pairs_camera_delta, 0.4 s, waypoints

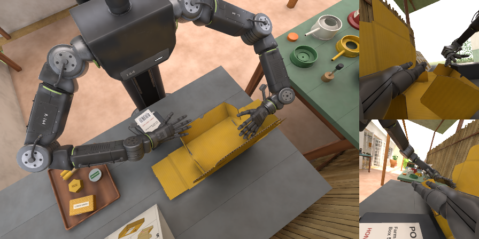R -40 23 789, 22 -22 95, 90 -32 -28, 41, tips 58 74 73, 29 123 78, 5 132 82, -19 124 79, -41 104 69. L 253 9 785, -73 33 60, 37 -55 75, 40, tips 58 -73 73, 29 -122 79, 5 -130 85, -19 -122 81, -43 -104 69. Base. Camera 800, -6 -38 -92

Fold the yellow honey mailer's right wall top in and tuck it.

R: position x=+31 y=+46 z=-4 rotation rx=+2.8 ry=+4.3 rz=-2.1 grip=+1 index index_x=+0 index_y=+0 index_z=+1 middle middle_x=+0 middle_y=+0 middle_z=+0 ring ring_x=+0 ring_y=+0 ring_z=-1 little little_x=-1 little_y=+0 little_z=+0 | L: position x=-3 y=-1 z=+3 rotation rx=+3.4 ry=-2.6 rz=+0.7 grip=+1 thumb thumb_x=+0 thumb_y=+0 thumb_z=+0 index index_x=+0 index_y=-1 index_z=-1 middle middle_x=+0 middle_y=-2 middle_z=-4 ring ring_x=+0 ring_y=-2 ring_z=-2 little little_x=-6 little_y=+7 little_z=+5 | base forward=+0 left=+0 turn_left=+0.0
